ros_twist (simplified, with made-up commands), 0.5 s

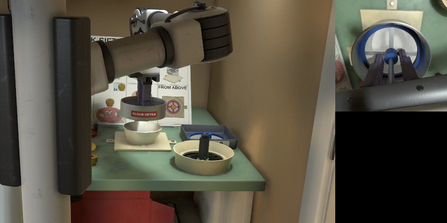R 786 -66 968, 0 0 -100, -83 -55 0, 29. Base. Camera -232 -350 1221, 95 20 -25, 22 -97 6

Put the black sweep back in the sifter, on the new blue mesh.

twist: {linear: {x: 0.000, y: 0.000, z: 0.048}, angular: {x: 0.00, y: 0.00, z: 0.00}}
gripper: {position: 0.042}
cmd_vel: {linear: {x: 0.000, y: 0.000}, angular: {z: 0.000}}
